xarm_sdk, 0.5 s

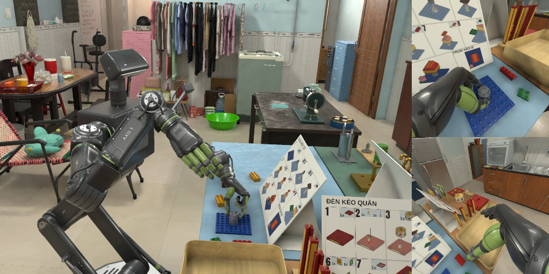R 527 -295 353, 50 41 -76, 64 -77 0, 96, tips 15 -12 123, 21 106 124, 4 106 125, -13 107 122, -28 104 102. L 528 -36 39, 3 -59 -81, -100 -5 0, 15, tips 19 -25 124, 17 -65 125, 6 -45 63, -10 -43 56, -22 -42 51. Base. Camera 850 -1145 739, -35 88 -33, 92 38 3
right.set_servo_cartesian([527.3, -295.4, 352.6, 179.6, -40.3, 40.2])
right.set_gripper_position(850)
right.move_thumb(15.0, -12.1, 123.1)
right.move_index(21.1, 105.7, 124.2)
right.move_middle(4.0, 106.3, 125.3)
right.move_ring(-12.5, 106.7, 121.6)
right.move_little(-28.1, 104.4, 102.2)
left.set_servo_cartesian([528.0, -35.9, 38.5, 179.8, -35.9, -86.8])
left.set_gripper_position(132)
left.move_thumb(19.4, -25.0, 123.9)
left.move_index(17.3, -64.8, 125.2)
left.move_middle(6.0, -45.0, 62.9)
left.move_ring(-10.2, -43.2, 56.0)
left.move_little(-21.9, -41.9, 50.8)
base.move(0.0, 0.0, 0.0)

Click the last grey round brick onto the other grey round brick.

right.set_servo_cartesian([527.6, -295.3, 352.4, 179.6, -40.3, 40.3])
right.move_thumb(14.9, -12.0, 123.1)
left.set_servo_cartesian([527.3, -34.5, 29.6, 179.1, -34.9, -86.2])
left.set_gripper_position(0)
left.move_thumb(19.6, -48.9, 115.9)
left.move_index(19.6, -41.7, 116.2)
left.move_ring(-10.6, -42.6, 55.8)
left.move_little(-21.5, -41.9, 50.7)
base.move(0.2, 0.0, 0.0)
